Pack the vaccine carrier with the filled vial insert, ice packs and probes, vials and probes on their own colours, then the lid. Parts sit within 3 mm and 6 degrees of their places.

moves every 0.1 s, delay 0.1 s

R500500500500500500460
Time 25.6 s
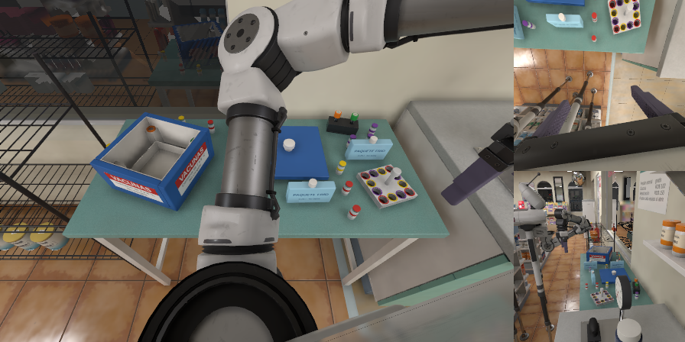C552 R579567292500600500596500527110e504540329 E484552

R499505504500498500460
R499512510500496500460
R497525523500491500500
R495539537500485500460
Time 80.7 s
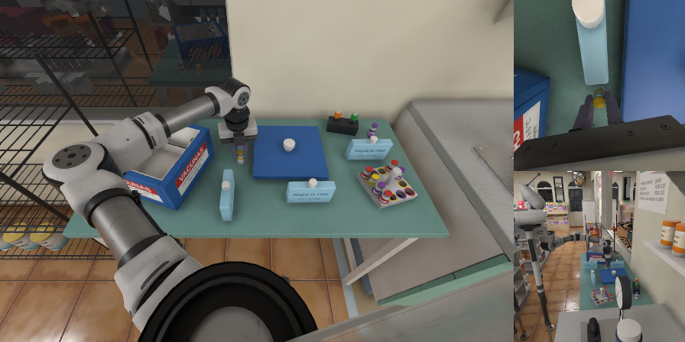C552 R489645377500600500599500516020e431580308 E484552

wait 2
R500493500
R502484499
R510470497500497500500
R520461494500494500500
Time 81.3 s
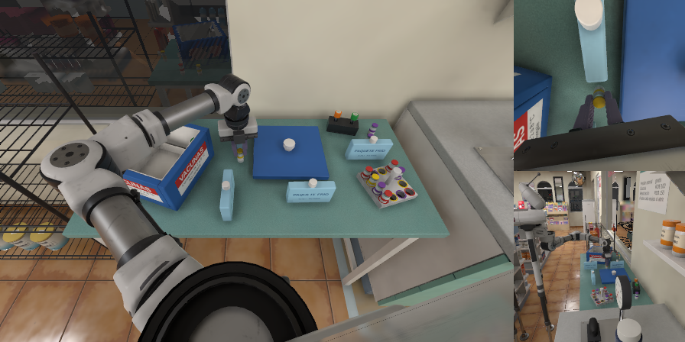C552 R490640377500600500599500517020e431576309 E484552

R533465489500490500500e512483511
R546475485499487500500e517489516
R555486482499484500500
R559495480500483500500
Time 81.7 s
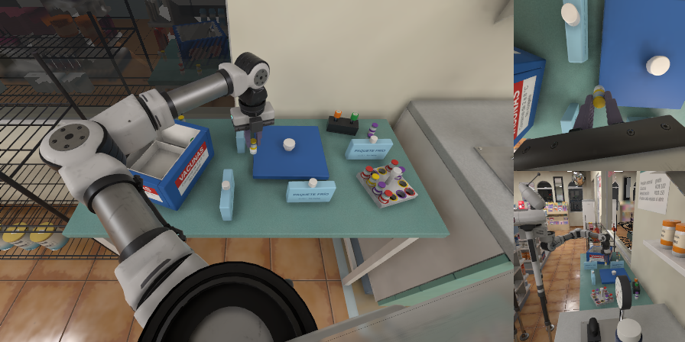C552 R506626372500600500594500533020e438570315 E484552

R561500480500482500500
R561500480500482500500
R561500480500482500500
R561500480500482499500
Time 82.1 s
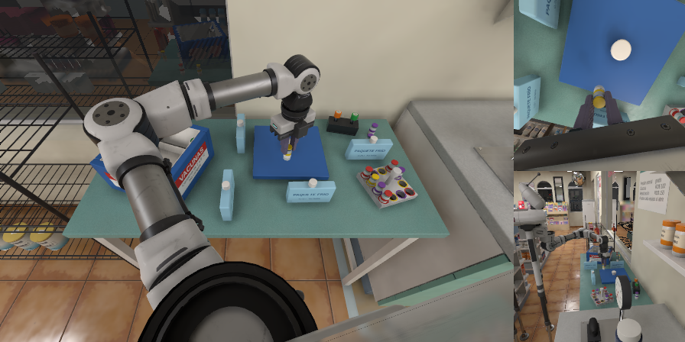C552 R533626363499600500582501557020e453567326 E484552

R561500480500482499500
R560500480500482500500
R560500480500482500500
R561500480500482499500
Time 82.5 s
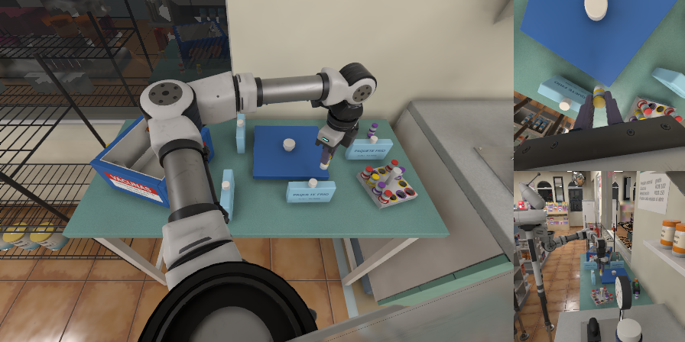C552 R559626354499600500564501577020e475565334 E484552

R561500480500482499500e554502511
R560500480500482500500
R558500481500483500500
R555500482500484499500
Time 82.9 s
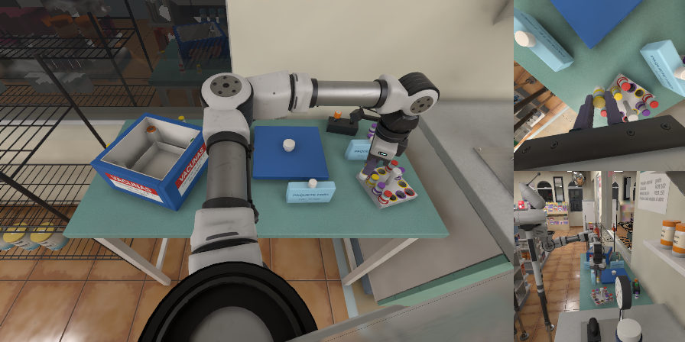C552 R586626345499600500541501591020e499566338 E484552

R544501485500487499500
R532503489500491500500
R518510494500495500500
R507519498500497499500
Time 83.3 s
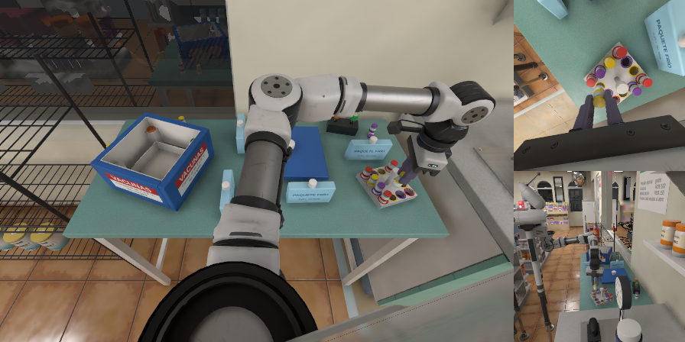C552 R603627339499600500525500597020e514566336 E484552

R502524500
R500523500
R500517500
R500509501
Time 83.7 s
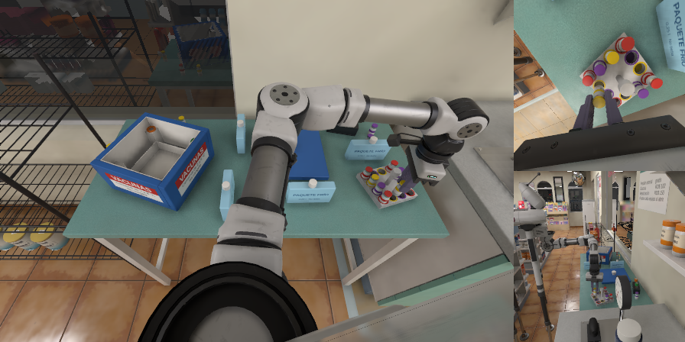C552 R604637339500600500523500597020e514571337 E484552

hold
hold
hold
R500501500
R499502500
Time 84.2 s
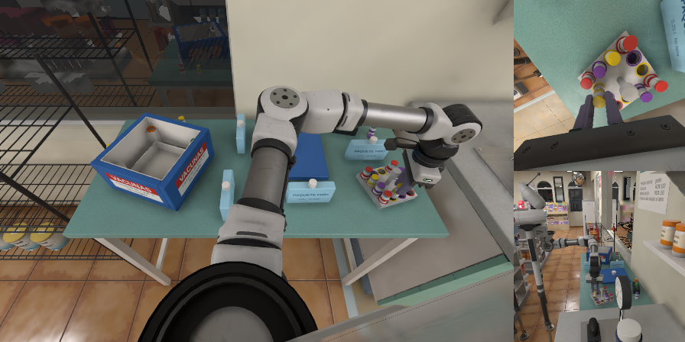C552 R604639339500600500523500597020e514572337 E484552

R499503500
R500505500
R500506500
R500506500
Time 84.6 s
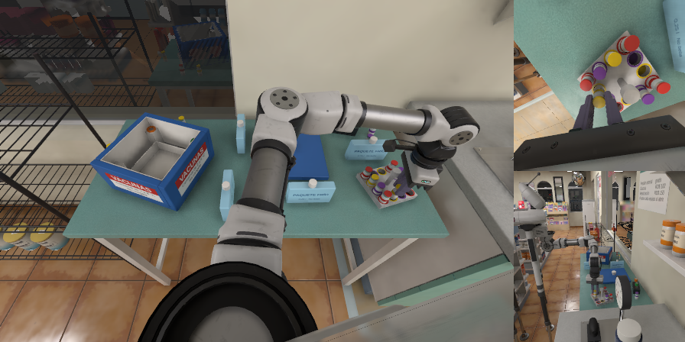C552 R604640339500600500523500597020e514573337 E484552

R500506500
R500506500
R500505500
R500505500
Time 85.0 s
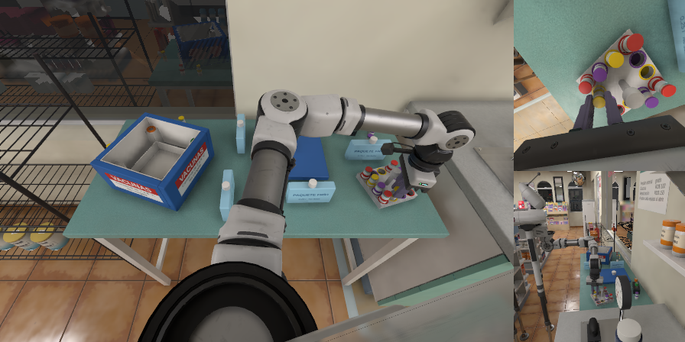C552 R604643339500600500523500597020e514574337 E484552

R500504500
R500503500500500500511
hold
hold
hold
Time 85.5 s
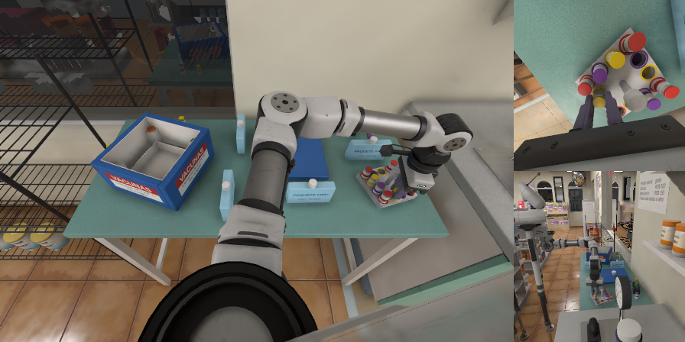C552 R604644339500600500523500597020e514574337 E484552

hold
hold
hold
hold
R500492500
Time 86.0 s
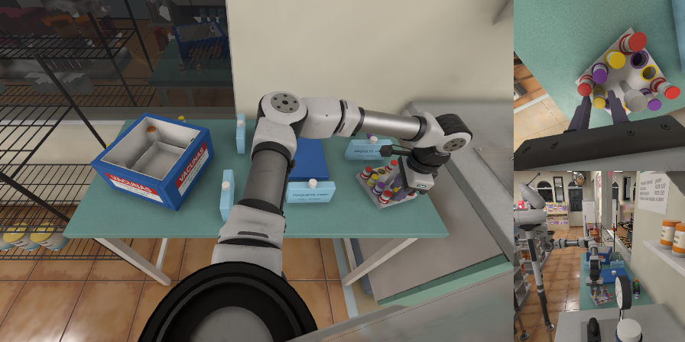C552 R604644339500600500523500597031e514574337 E484552

R498482500
R490468501
R479457501
R464452502
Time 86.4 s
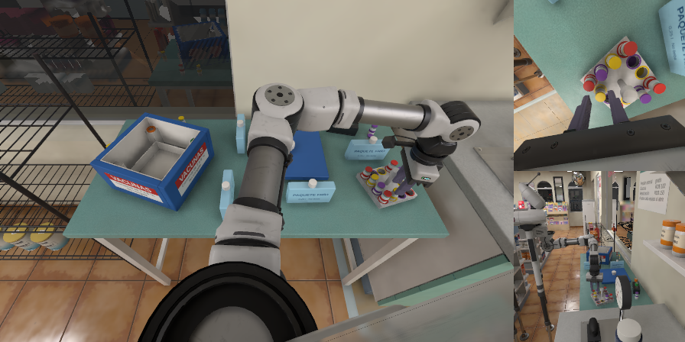C552 R600631339500600500523500597031e509567337 E484552

R452455503
R444468504
R439482504500500501500
R438492505
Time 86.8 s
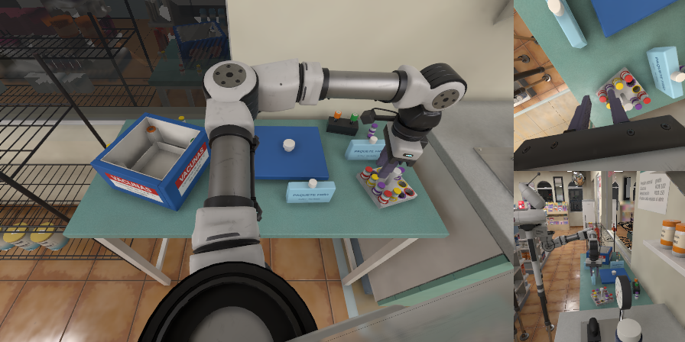C552 R576617341500600500523500597031e486559335 E484552

R438498504
R438500504e442506483
R438501504
R438501505
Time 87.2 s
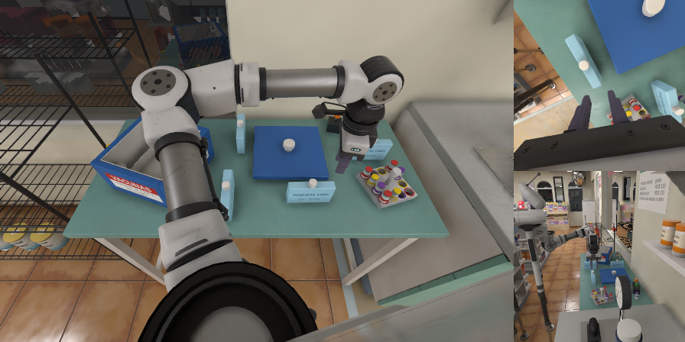C552 R549616343500600500523500597031e460560328 E484552

R438500504
R438500504
R438500504
R439500504
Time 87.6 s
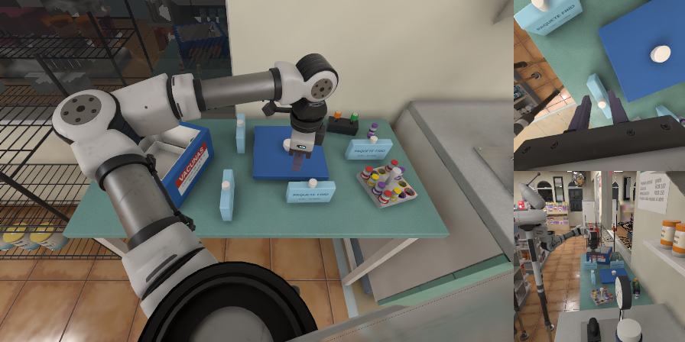C552 R522616345500600500523500597031e437562313 E484552

R439500504
R439500504
R438500504
R438500504
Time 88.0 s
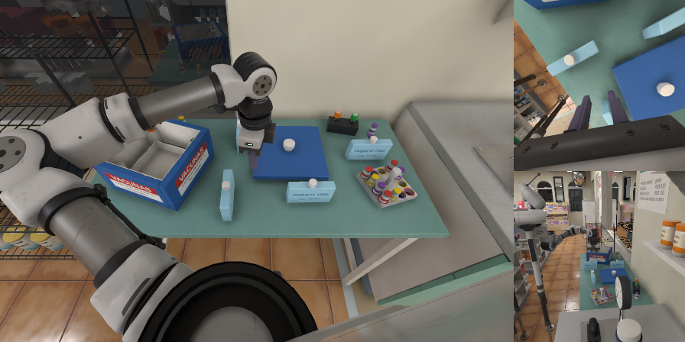C552 R495616346500600500523500597031e422566294 E484552

R439500505
R439500504
R439500504
R439500504
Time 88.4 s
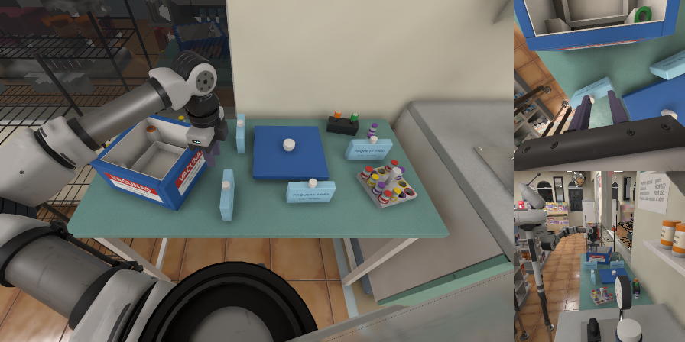C552 R468616348500600500523500597031e413569277 E484552

R439500504
R439500504
R439500504501500500500
R438500504
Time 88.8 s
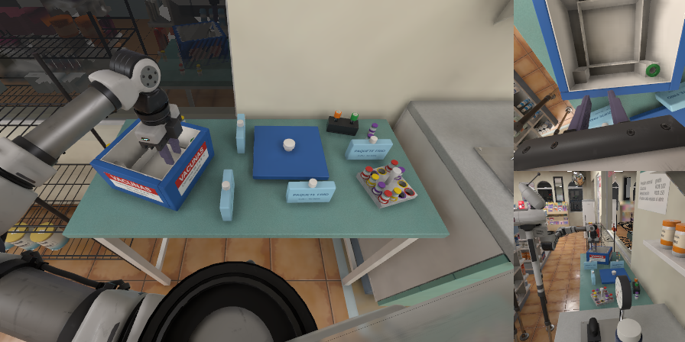C552 R441616350500600500523500597031e410571266 E484552

R440500504
R445500504
R452500503
R466500502
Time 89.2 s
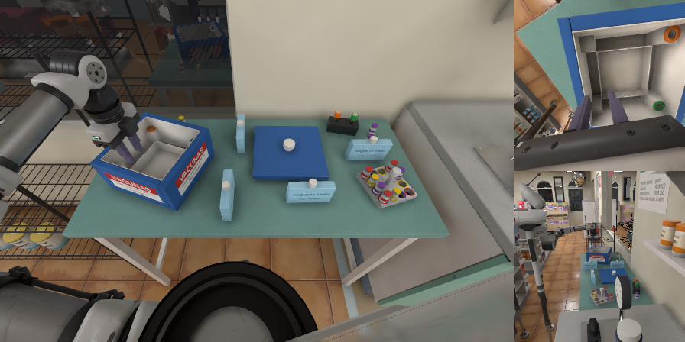C552 R417616351501600500523500597031e409571262 E484552

R480500502
R491500502
hold
hold
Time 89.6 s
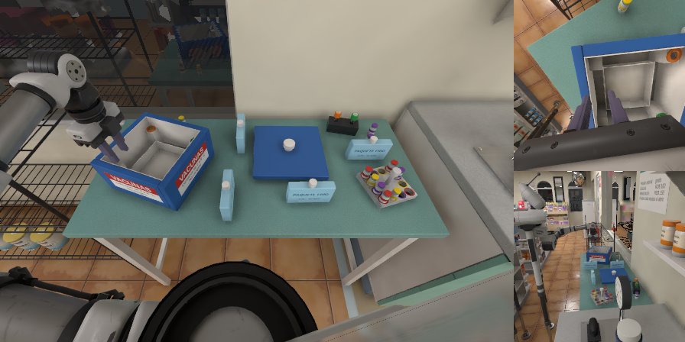C552 R411616352500600500523500597031e409571262 E484552

hold
hold
B501500499
B507500490
R500500500 B519500474
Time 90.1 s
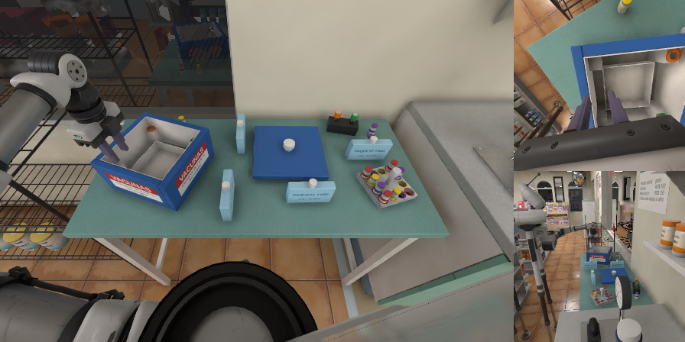C552 R412616352500600500523500597031e410571264 E484552

B532500458
B542499446
B546499440
B544499442
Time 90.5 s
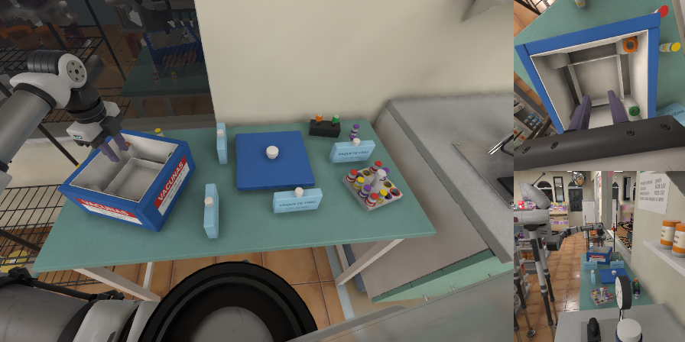C552 R412616352500600500523500597031e410571267 E484552

B538499450
B528499463
B514500480
hold
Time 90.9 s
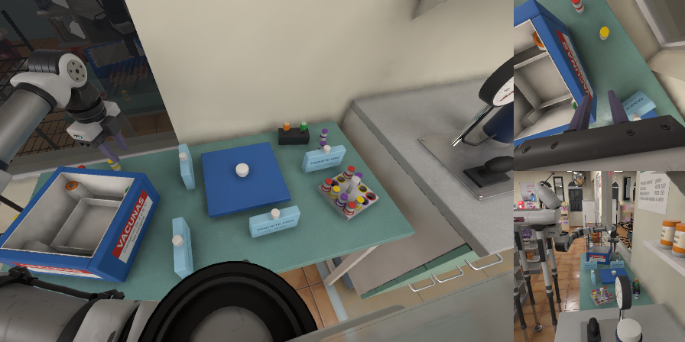C552 R412616352500600500523500597031e409571262 E484552

hold
hold
hold
hold
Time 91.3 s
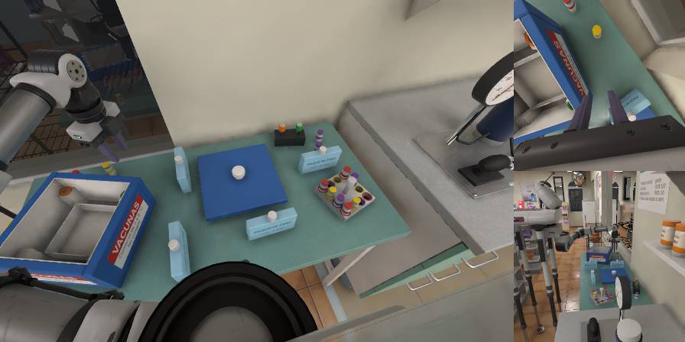C552 R412616352500600500523500597031e409571262 E484552

hold
R495500500500501500500
R487500501500502500500
R474500502500504500500
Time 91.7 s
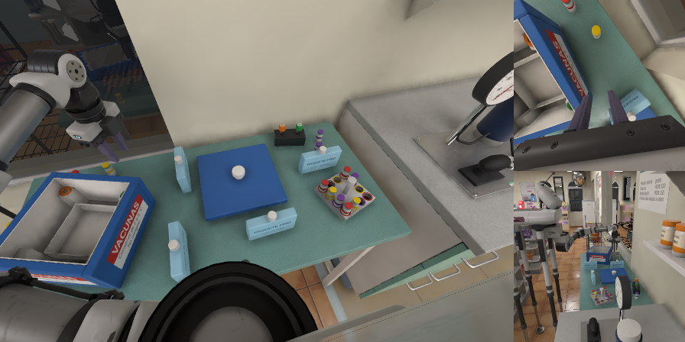C552 R410616352500600500524500597031e409571262 E484552

R462500503500506500500
R451500503500507500500
R443501504500508500513
R441501504500509500500
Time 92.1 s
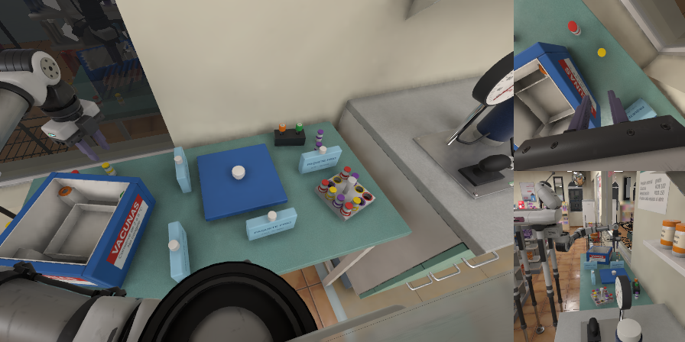C552 R392616353500600500533500595031e410571267 E484552

R442502504501509501500
R449508504501508501500
R458516503500507501500
R472527502500504501500
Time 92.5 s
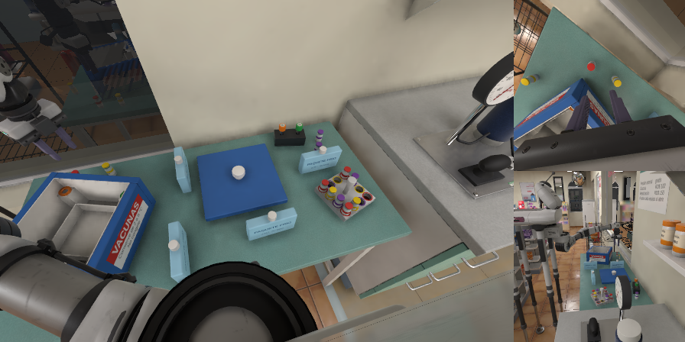C552 R368618355501600500544499590044e413571279 E484552

R484534502500502501500
R493532501
R498525501
R500515501
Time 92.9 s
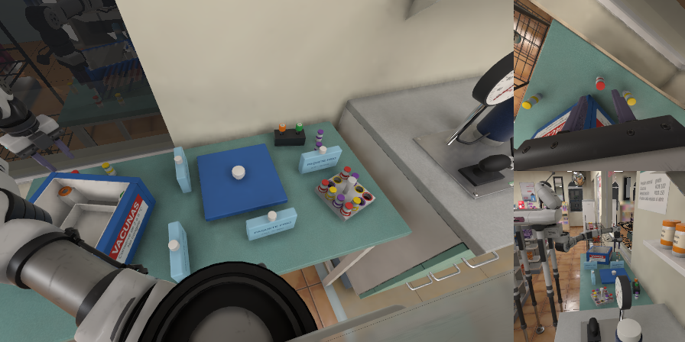C552 R362631355500600500547500588044e414578282 E484552

R500508500
hold
hold
hold
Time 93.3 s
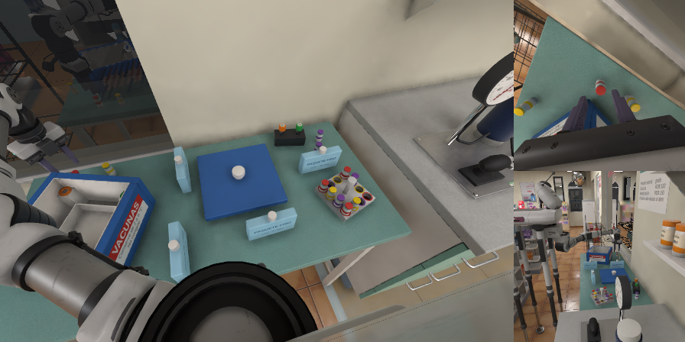C552 R362634356500600500547500588044e414579282 E484552

R500506502
R500512503
R500519502
R500522500
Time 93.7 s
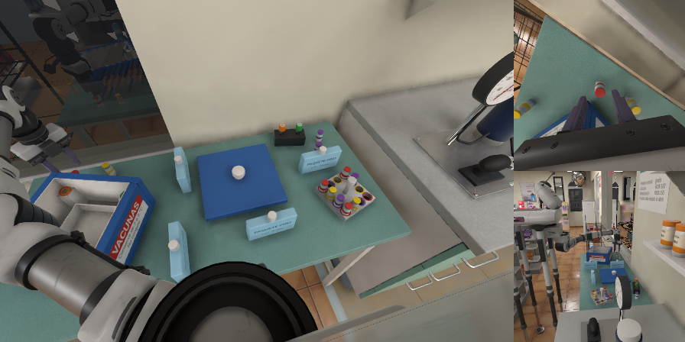C552 R362638356500600500547500588044e414581283 E484552

R500519500
R500512500500500500469
R500506500
R500502500
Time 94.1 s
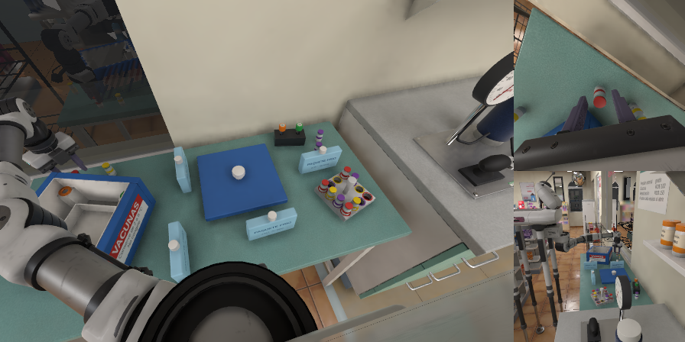C552 R362645356500600500547500588044e415584283 E484552

R500501500
hold
hold
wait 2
R501494500
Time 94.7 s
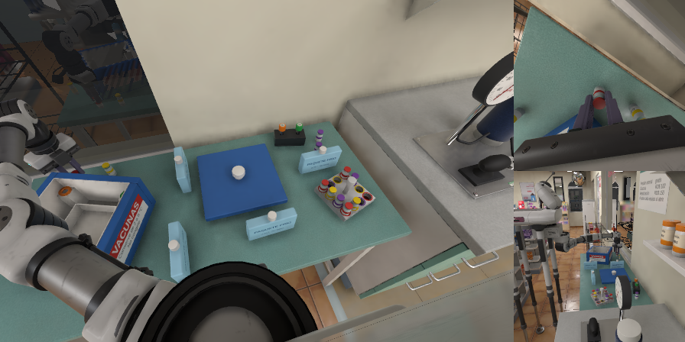C552 R362645356500600500547500588021e415584283 E484552

R504485500
R514470499
R525459498
R539453497
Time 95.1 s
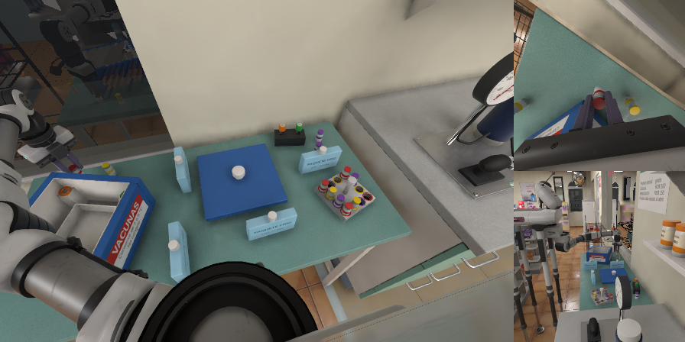C552 R368633356499600500547500588021e412578277 E484552

R551456496
R558467495e494489475
R562480495
R563491496500500499500
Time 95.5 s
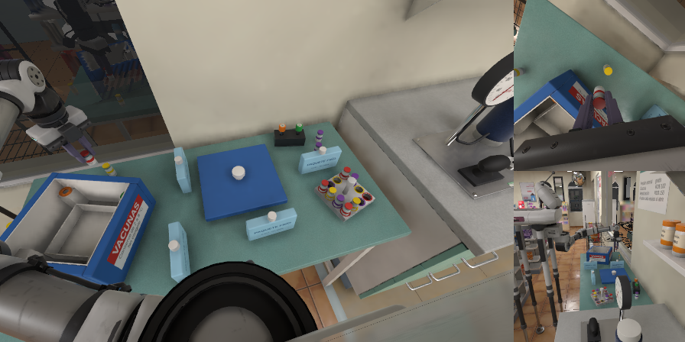C552 R392620354499600500547500588021e410573266 E484552

R563498496
R563500496
R563500496
R563500496
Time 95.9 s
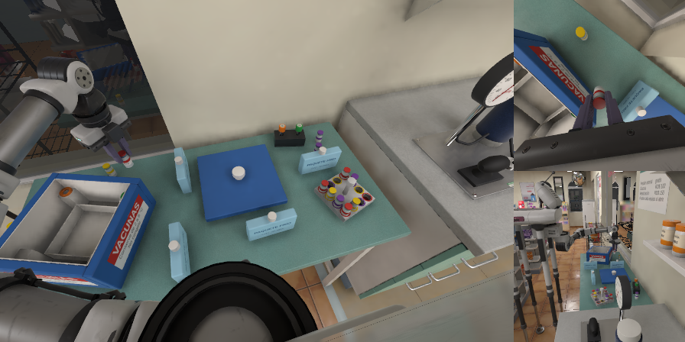C552 R419619352499600501547500588021e409573263 E484552

R563501496
R563501496
R563500496
R564500496
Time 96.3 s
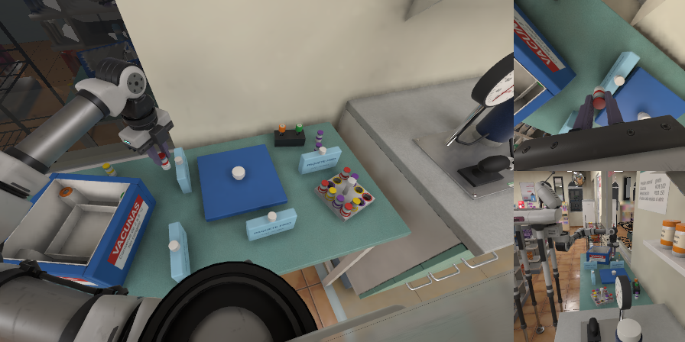C552 R446619350500600501547500588021e410572268 E484552

R563500496
R562500496e511498532
R562500496500499500500e512499534
R562500496e515497537
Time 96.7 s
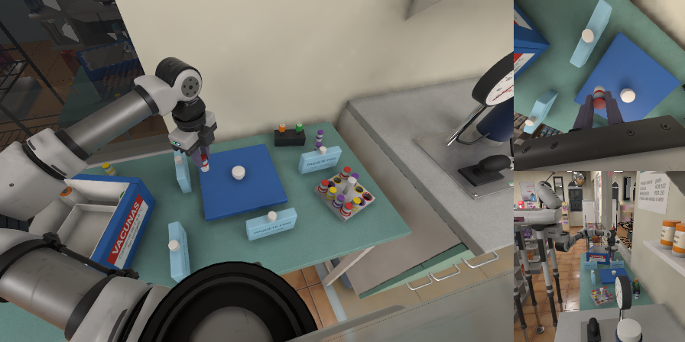C552 R474618348499600500546500589021e414570281 E484552

R562500496e519494540
R562500495e524492542
R562500495
R562500496
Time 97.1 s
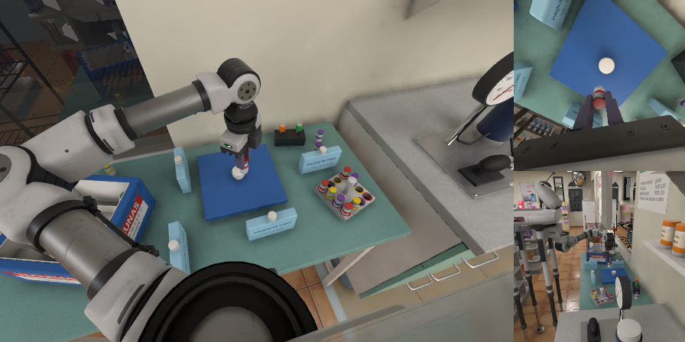C552 R501618346499600501546500589021e424566299 E484552

R562500496
R562500496
R562500496
R562500495
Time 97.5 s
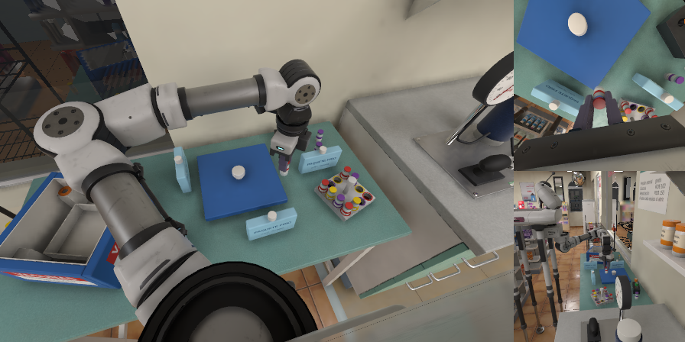C552 R528619344499600501546500589021e442563317 E484552

R562500495
R562500496
R561500496
R561500496500500499500e557502522
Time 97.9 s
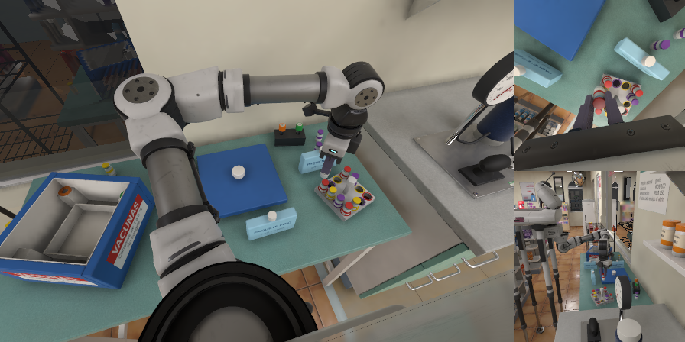C552 R555619342499600500546500589021e466561331 E484552

R560500495
R556501495
R549502496500500500500
R536509498
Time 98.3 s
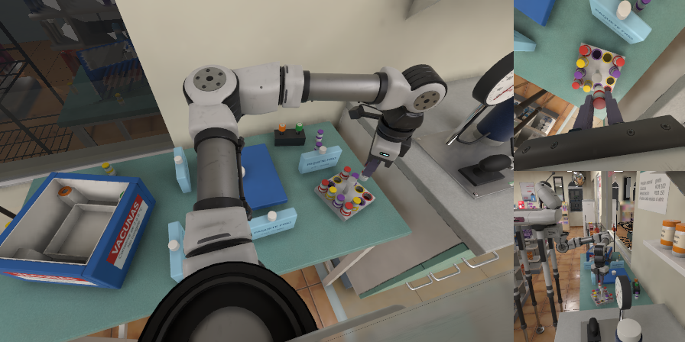C552 R580619340499600500546500589021e490562336 E484552

R522519499
R510529500
R503536501
R500533500
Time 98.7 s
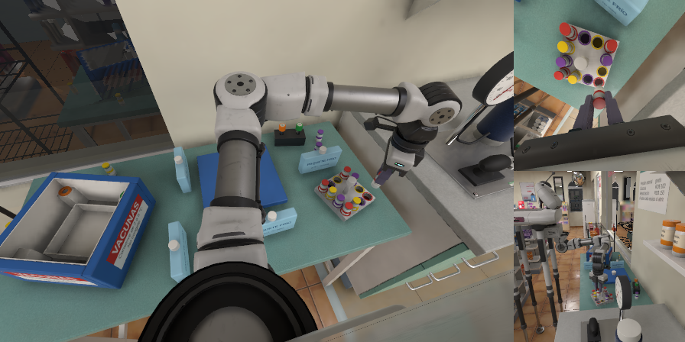C552 R586631340499600500546500589021e496567338 E484552

R500526500
R500516500
R500508500
hold
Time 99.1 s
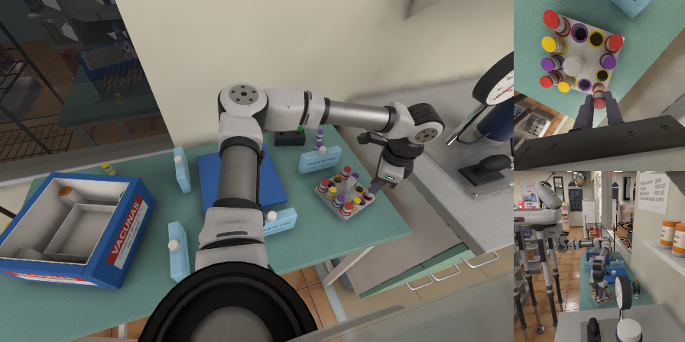C552 R586639340500600500546500589021e496571338 E484552

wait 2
R499500500
R499501499
R499503498
R499505499
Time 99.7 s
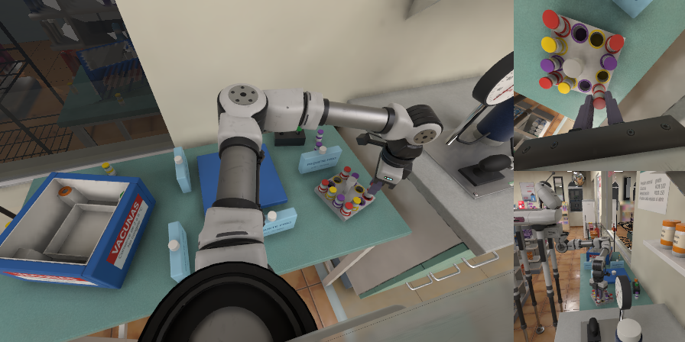C552 R586639340500600500546500589021e496571338 E484552

R500506500
R500506500
R500506500
R500506500
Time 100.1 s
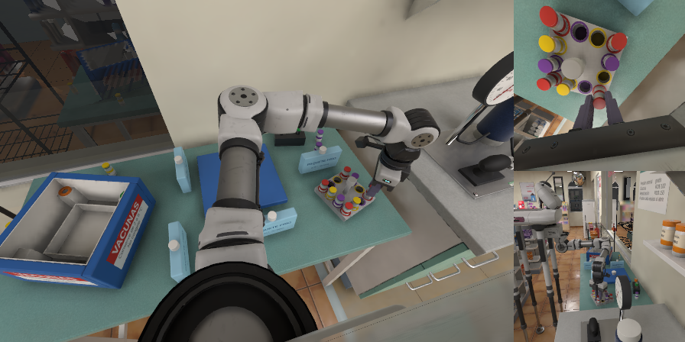C552 R586642339500600500546500589021e496573338 E484552

R500505500
R500505500
hold
R500502500500500500510
